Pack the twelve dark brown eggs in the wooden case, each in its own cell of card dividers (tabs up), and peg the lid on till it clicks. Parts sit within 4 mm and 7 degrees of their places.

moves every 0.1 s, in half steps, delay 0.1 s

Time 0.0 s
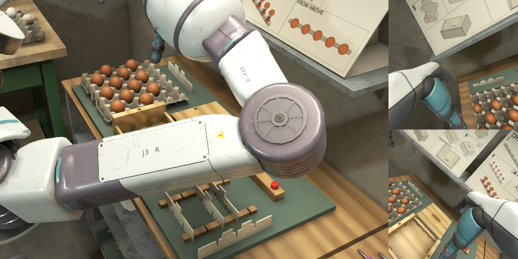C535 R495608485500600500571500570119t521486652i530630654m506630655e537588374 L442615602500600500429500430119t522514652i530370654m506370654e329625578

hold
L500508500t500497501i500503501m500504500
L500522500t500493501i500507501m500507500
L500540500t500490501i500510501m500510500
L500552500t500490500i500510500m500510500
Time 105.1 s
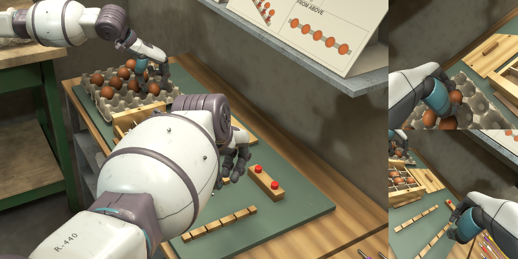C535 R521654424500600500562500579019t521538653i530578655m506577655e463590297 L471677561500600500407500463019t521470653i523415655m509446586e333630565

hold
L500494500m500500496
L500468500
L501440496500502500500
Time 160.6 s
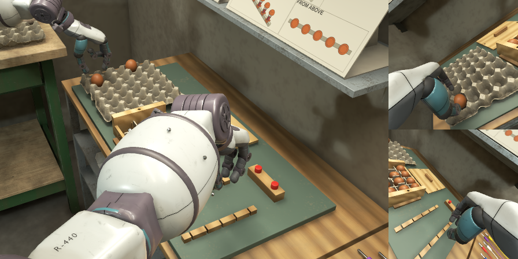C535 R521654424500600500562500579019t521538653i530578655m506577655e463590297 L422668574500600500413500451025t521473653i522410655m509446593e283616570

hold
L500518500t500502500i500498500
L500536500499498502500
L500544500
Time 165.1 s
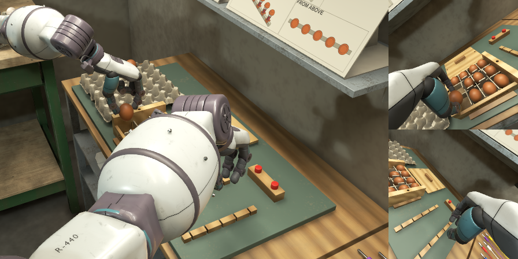C535 R521654424500600500562500579019t521538653i530578655m506577655e463590297 L457665508500600500413500450019t521470653i523415655m509445579e342631562

L498506499
hold
L500502500
hold
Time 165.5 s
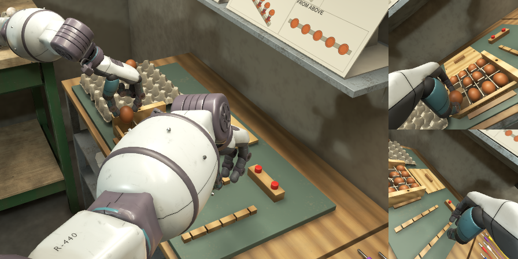C535 R521654424500600500562500579019t521538653i530578655m506577655e463590297 L457666508500600500413500450019t521470653i523415655m509445579e341631562

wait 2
L502514501
L504528501
L502534501
L502532501
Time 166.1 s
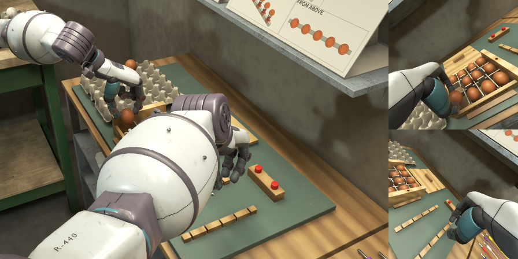C535 R521654424500600500562500579019t521538653i530578655m506577655e463590297 L457669508500600500413500450019t521470653i523415655m509445579e341634561

L500532500
L500530500
L500518500501500498500
hold
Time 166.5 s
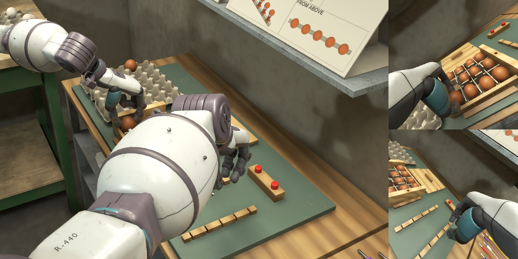C535 R521654424500600500562500579019t521538653i530578655m506577655e463590297 L458676508500600500413500450019t521470653i523415655m509445579e340637560

hold
hold
Lt501495499i501505499
Lt500499500i500501500
Lt500501500i500499500
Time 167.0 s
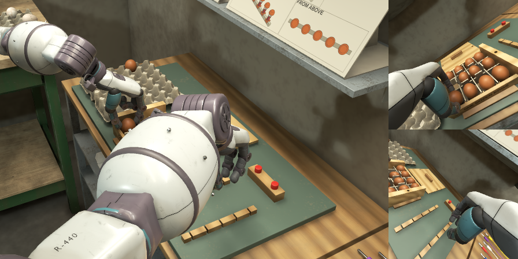C535 R521654424500600500562500579019t521538653i530578655m506577655e463590297 L457676508500600500413501450020t522470653i523414655m509445579e339637560

hold
Lt500501500i500499500
Lt500503500i500496500m500501506
Lm500502509
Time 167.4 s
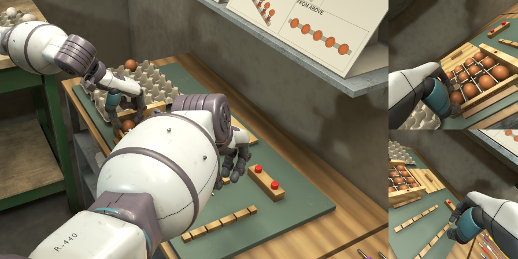C535 R521654424500600500562500579019t521538653i530578655m506577655e463590297 L457676508500600500413501450022t521472653i522413655m509445580e339637560

Lm500502509
L500484500m500500508e503486505
L499454502e508472508
L499436520e498464514
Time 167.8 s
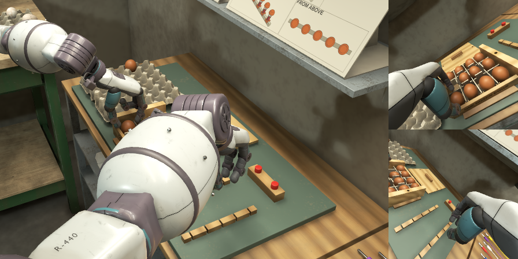C535 R521654424500600500562500579019t521538653i530578655m506577655e463590297 L457672508501600500413501450025t521473653i522410655m509446591e340634561

L494440554500502500500m500499501e475462522
L492460585499504502500i499500500e451464528
L489482603498506501500
L489494611498506499500
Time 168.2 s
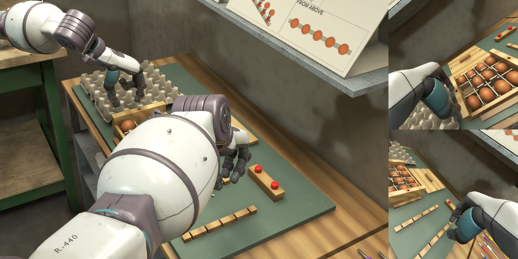C535 R521653424500600500562500579019t521538653i530578655m506577655e463590297 L456663523500600500412500453025t521473653i522410655m509446592e332627566

L488502613m500500501
L489500611501504498500e442482516
L489502609500506500500e449480513
L489500611e456480511
